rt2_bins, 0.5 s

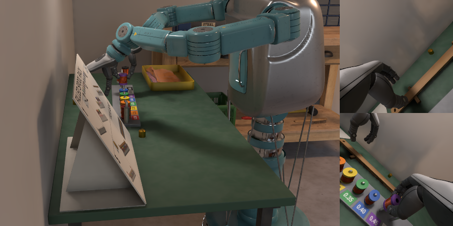R 565 -124 97, 7 0 -100, 100 -1 7, 26, tips 15 26 124, 22 66 125, 4 68 125. L 671 109 105, 3 0 -100, -99 10 -3, 48, tips 15 -16 125, 22 -78 125, 4 -78 126. Base. Camera 691 1512 535, -18 -92 -34, -98 18 3

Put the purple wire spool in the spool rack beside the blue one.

0 128 128 118 128 128 128 224 128 128 128 128 128 128 128 128 128 128 128 128 128 128 128 128 128 128 128 128 128 128 128 128 128 128 128 128
